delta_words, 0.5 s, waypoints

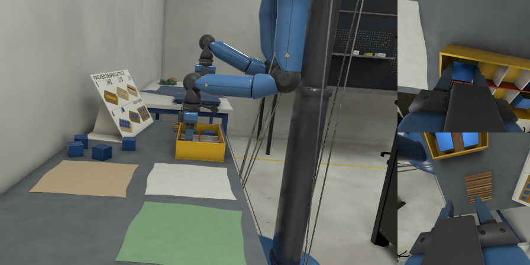R 36 191 1544, 0 100 0, -100 0 -1, 53. L -12 341 1176, -1 100 0, -1 0 100, 48. Base. Camera 1193, 2 25 97, 100 -7 0

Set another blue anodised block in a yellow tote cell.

R right 0 L down 3 open 15 B500500500
